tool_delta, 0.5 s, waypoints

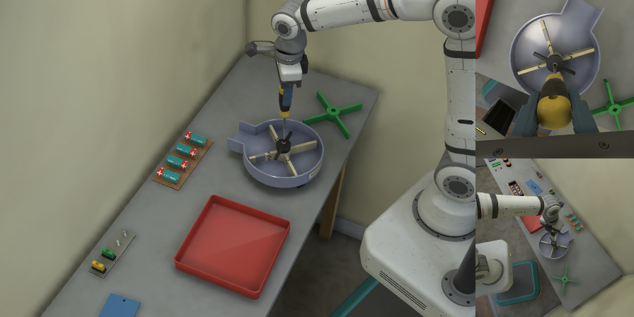R 115 1002 1086, 1 100 1, -10 -1 99, 31. Base. Camera 1268, 0 75 66, 100 0 0

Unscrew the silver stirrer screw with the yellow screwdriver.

R497496501500500368469 B500500500
